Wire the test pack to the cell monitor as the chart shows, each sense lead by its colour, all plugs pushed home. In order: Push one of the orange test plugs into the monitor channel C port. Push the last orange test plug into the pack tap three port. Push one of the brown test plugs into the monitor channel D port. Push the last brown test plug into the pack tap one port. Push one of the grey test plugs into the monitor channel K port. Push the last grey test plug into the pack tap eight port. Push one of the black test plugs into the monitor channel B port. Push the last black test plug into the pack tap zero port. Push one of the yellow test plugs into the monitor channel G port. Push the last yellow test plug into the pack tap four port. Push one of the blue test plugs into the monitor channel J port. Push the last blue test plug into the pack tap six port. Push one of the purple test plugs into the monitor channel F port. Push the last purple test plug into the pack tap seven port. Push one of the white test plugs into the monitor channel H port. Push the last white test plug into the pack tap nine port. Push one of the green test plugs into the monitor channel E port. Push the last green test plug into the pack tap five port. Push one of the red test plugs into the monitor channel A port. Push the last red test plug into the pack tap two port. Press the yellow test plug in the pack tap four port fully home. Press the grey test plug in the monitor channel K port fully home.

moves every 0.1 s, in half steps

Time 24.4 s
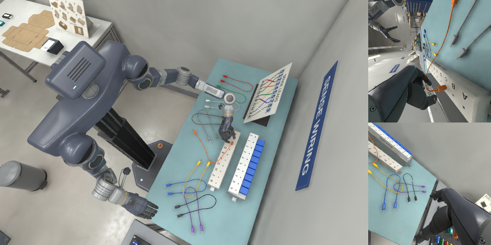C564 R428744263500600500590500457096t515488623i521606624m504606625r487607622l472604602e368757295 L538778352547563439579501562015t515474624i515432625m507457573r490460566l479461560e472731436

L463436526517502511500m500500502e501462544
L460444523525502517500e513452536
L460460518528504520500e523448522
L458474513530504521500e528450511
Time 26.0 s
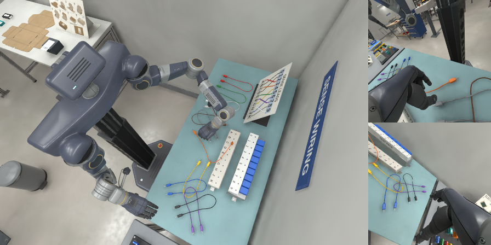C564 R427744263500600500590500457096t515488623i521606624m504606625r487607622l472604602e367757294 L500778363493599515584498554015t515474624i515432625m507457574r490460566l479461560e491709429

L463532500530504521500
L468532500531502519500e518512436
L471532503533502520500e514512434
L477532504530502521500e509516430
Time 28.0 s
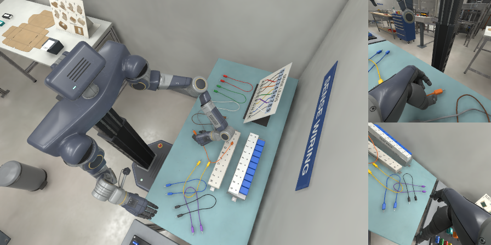C564 R427744263500600500590500457096t515488623i521606624m504606625r487607622l472604602e368757295 L488792369468577556587500549015t515474624i515432625m507457574r490460566l479461560e494717405

L482518529
L487530521
L494536510
L496530505
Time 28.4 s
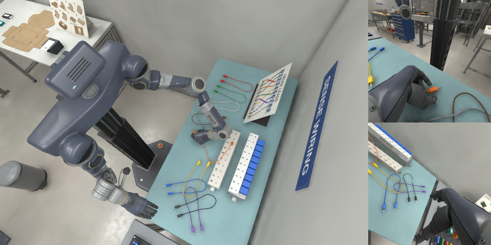C564 R427744264500600500590500457096t515488623i521606624m504606625r487607622l472604602e368757295 L486798372468577555587500549015t515474624i515432625m507457574r490460566l479461560e492720407

L497518501
hold
L497504501501500498500t498499500
Lt499491498i501507499m500500499r500500499l500500499
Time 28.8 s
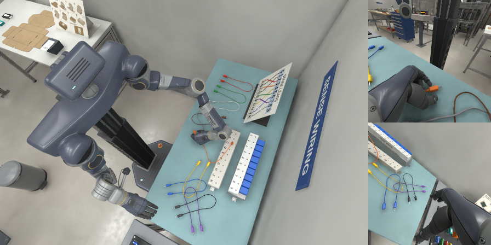C564 R427744263500600500590500457096t515488623i521606624m504606625r487607622l472604602e368757295 L486800372469577556587500549014t517474625i516433625m507457574r490460566l479461560e491721406

Lt500483495i502514496m500500497r500500497l500500497
Lt500478493i502520493l501500497
L499502502t500483494i502515494m500500497r500500497
Lt500488496i502512496m500500497r500500497l501499498
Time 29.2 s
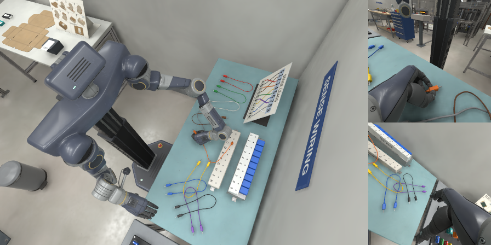C564 R427744263500600500590500457096t515488623i521606624m504606625r487607622l472604602e368757295 L486800372469577556587500549000t517464622i516441623m507457570r490460563l479460557e491721406

Lt500486495i502514495m500500497l500500498
Lm500500497r500500497l500500498
Lt500485495i502516495m500500497l500500498
Lt500484495m500500497r500499497l500499498
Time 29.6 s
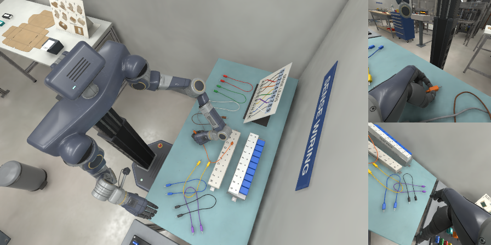C564 R427744263500600500590500457096t515488623i521606624m504606625r487607622l472604602e368757295 L486800372468577556587500549000t517464623i516442624m507457566r490460559l479460554e491721406

L499500502
Li503515494m500499498r500499498l500499498
L499500502
hold
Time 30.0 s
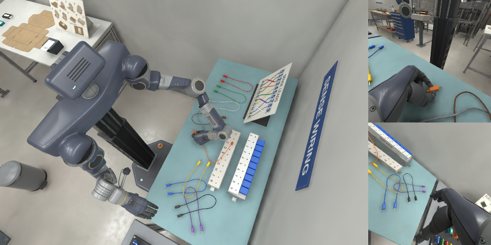C564 R427744263500600500590500457096t515488623i521606624m504606625r487607622l472604602e368757295 L486800372469577556587500549000t517464623i517442624m507456564r490459557l478459552e491721406

Lt500483493i502516493m500499498r500499499l500499499
hold
hold
L499498502r499498499e504494495
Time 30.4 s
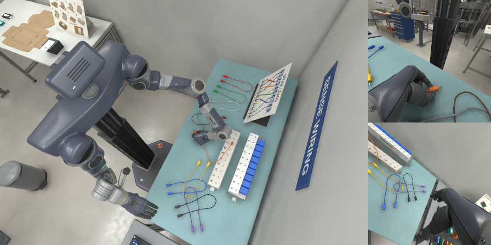C564 R427744263500600500590500457096t515488623i521606624m504606625r487607622l472604602e368757295 L486800372469577556587500549001t517464623i516441624m507455562r490458556l478458551e491721406

hold
Lt500487495i502513495
Lt500494498i501507498
Lt500496499i501505499
L497498501
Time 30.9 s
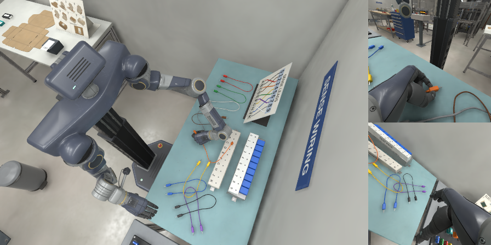C564 R427744263500600500590500457096t515488623i521606624m504606625r487607622l472604602e368757295 L486800372469577556587500549002t516465623i516441624m507455562r489457556l478458551e492720406

Lt500493498i501507498
hold
Lt500494499i500505499
Lt500498500i500502500
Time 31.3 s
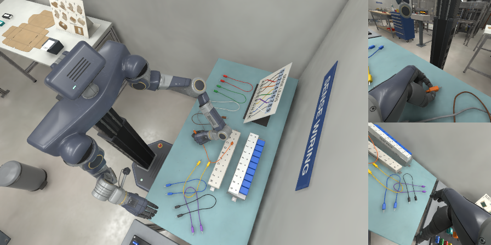C564 R427744263500600500590500457096t515488623i521606624m504606625r487607622l472604602e368757295 L486800373469577556587500549002t516465623i516441625m507455562r489457556l478458551e492720406

L497496501t500501500i500499500
L497488501t500501500
L501476498t500499499i500501499
L509464484t500500499i500500499
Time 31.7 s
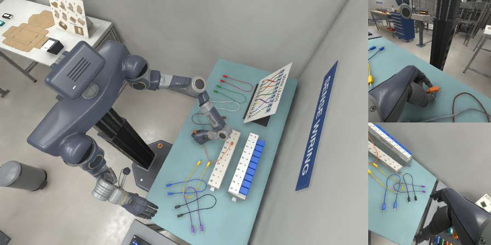C564 R427744263500600500590500457096t515488623i521606624m504606625r487607622l472604602e368757295 L486797372469577556587500549004t516466623i516439625m507455562r489457556l478458551e492719407

L517458470t500504500i500496500
L516470466t500505500
L514486471m500500501r500501501l500500501
L506496485t500503501i500498501m500501505r500502504l501502503
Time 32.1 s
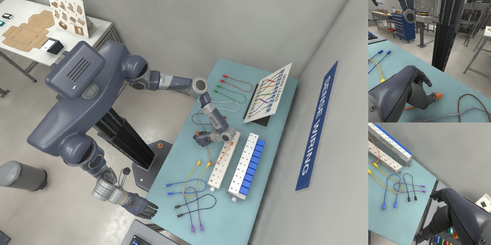C564 R427744263500600500590500457096t515488623i521606624m504606625r487607622l472604602e368757295 L490791366469577556587500549010t516470623i516436625m507455562r490457556l478458551e494717402

Lt500503501i500498501m500502507l501502506
Lm499502508r500501506l500501503
Li499499500m500502504l501502503
Lm500501503r500500503l501502503
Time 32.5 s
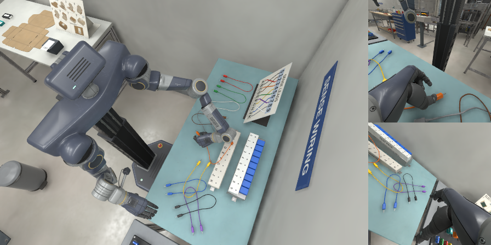C564 R427744263500600500590500457096t515488623i521606624m504606625r487607622l472604602e368757296 L490791365469577556587500549012t516473624i515433626m506458571r490459562l478460556e494717401

Lm500500502r500500502l501501503
Lt499501500m499498503r500500502
L500498500m500499501r500500502
Lm500499501l500500501
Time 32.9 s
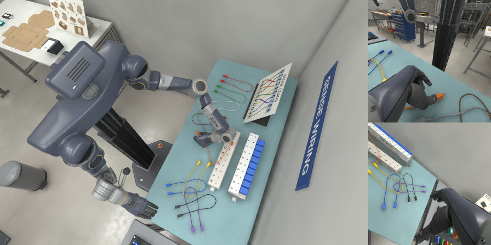C564 R427744263500600500590500457096t515488623i521606624m504606625r487607622l472604602e368757296 L490791365469577556587500549014t515473624i515433626m506457573r490459565l479461559e494717401

Lr500501501
hold
hold
Lm500500501
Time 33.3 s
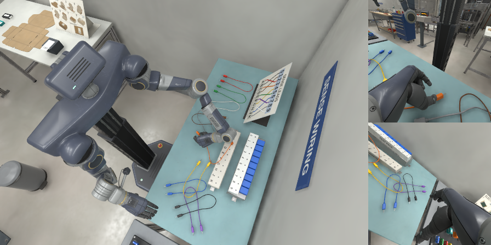C564 R427744263500600500590500457096t515488623i521606624m504606625r487607622l472604602e368757296 L491791365469577556587500549014t515474624i515433625m506457574r490460566l478461560e494717401

hold
hold
hold
hold
